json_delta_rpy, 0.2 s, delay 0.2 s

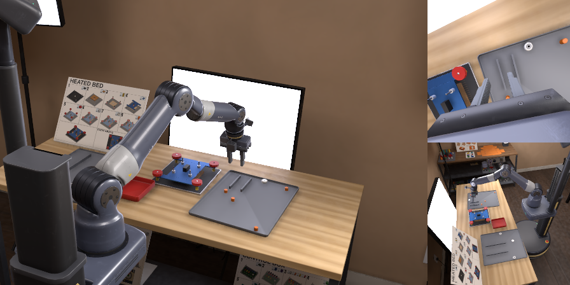R 699 -198 99, 23 -1 -97, -7 -100 0, 40. Base. Camera -967 -744 976, 85 33 -42, 37 -93 3

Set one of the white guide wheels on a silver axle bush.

{"arm": {"position": {"x": 17.9, "y": -38.7, "z": -7.5}, "rotation": {"roll": -0.2, "pitch": -3.5, "yaw": 0.0}}}
